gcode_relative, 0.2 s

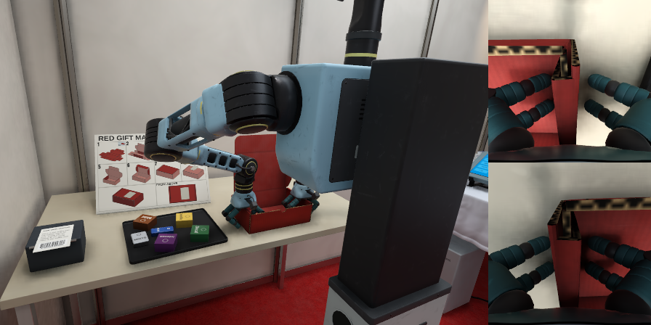R 393 -153 778, -1 3 -100, 1 100 3, 39, tips 18 -28 112, 19 27 112, -19 27 111, -19 -27 112. L 391 84 782, 0 -3 -100, 2 100 -3, 38, tips 19 27 111, 19 -27 111, -19 -27 111, -19 27 111. Base. Camera -403 460 1273, 87 -40 -28, -41 -91 4

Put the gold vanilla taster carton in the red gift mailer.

T1 G91 G1 X-0.2 Y-0.3 Z11.4 A0.0 B0.0 C0.0 S38.8
T2 G91 G1 X0.0 Y0.0 Z10.9 A0.0 B0.0 C0.0 S38.1
